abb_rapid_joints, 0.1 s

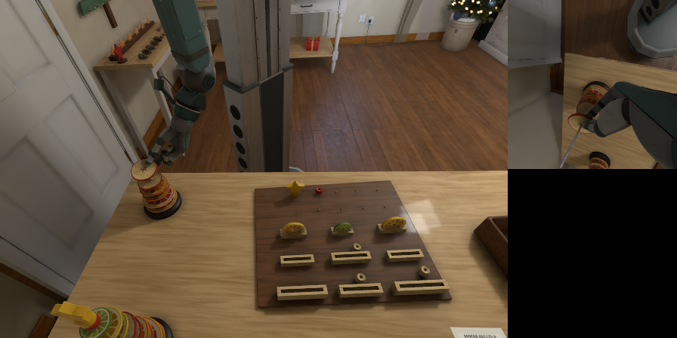R joints 87 89 97 -47 171, 74 -524 145, 14 -97 -21, -13 19 -97, 0, tips 15 38 124, 16 53 125, 6 45 63. Torso joints 981. Base. Camera 597 -621 564, -55 43 -71, 67 74 -7
MoveAbsJ [87.4,88.7,96.8,-46.9,171.1], vmax, fine, tool0;
g_MoveTo 0.0;
Set_thumb [14.9,38.3,123.9];
Set_index [16.5,52.9,125.2];
Set_middle [6.5,44.7,63.4];
Set_torso [980.5];
Set_base [0.0,0.0,0.0];

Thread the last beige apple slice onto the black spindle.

MoveAbsJ [87.4,89.1,94.5,-40.9,171.0], vmax, fine, tool0;
g_MoveTo 0.6;
Set_thumb [15.4,42.8,122.3];
Set_index [17.0,48.4,123.7];
Set_middle [6.5,44.6,63.2];
Set_base [-0.2,0.0,0.0];
